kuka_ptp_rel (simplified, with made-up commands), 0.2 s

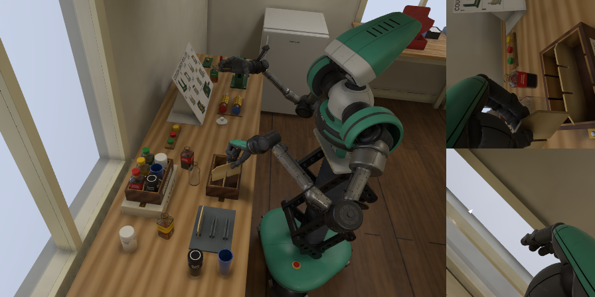R joints -1 25 31 128 -79 46 -147, 437 -260 385, 31 94 10, 89 -33 31, 96, tips 15 -12 123, 21 106 124, 4 106 125, -13 107 122, -28 104 102. L joints 47 50 -38 122 63 -70 -32, 485 127 193, 45 13 -88, -24 97 2, 0, tips 15 -39 124, 24 -53 126, 6 -53 126, -10 -43 56, -22 -42 51. Torso joints 299. Base. Camera 662 1021 1061, -11 -75 -66, -99 11 5

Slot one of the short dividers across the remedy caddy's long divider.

R: PTP_REL {A1 -0.03, A2 -0.01, A3 0.02, A4 0.06, A5 -0.01, A6 -0.01, A7 0.03}
L: PTP_REL {A1 1.27, A2 -2.11, A3 -0.99, A4 -2.20, A5 5.22, A6 -0.06, A7 -8.35}
